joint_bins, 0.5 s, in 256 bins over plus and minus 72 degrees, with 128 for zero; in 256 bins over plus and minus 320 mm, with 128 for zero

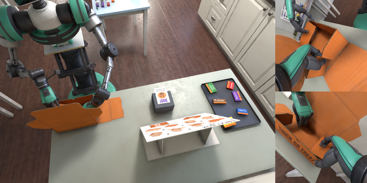R joints 24 25 -35 122 9 -80 34, 482 -73 78, 14 3 -99, 97 19 15, 60, tips 14 9 124, 23 83 125, 6 83 125, -10 40 65, -22 39 58. L joints 51 20 -33 65 74 -82 -95, 583 103 28, 29 -9 -95, 31 95 0, 0, tips 26 -44 122, 23 -55 125, 6 -44 120, -10 -43 55, -22 -42 51. Torso joints 255. Base. Camera 1030 303 927, -50 11 -86, 28 96 -4

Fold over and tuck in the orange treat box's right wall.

133 141 135 123 174 134 86 188 128 126 128 128 131 128 128 132 128 128 128 128 128 128 128 128 128 128 128 128 128 128 0 128 128 128 128 128 128 128 128 128 128 128 128 128 128 128 128 128 128 128
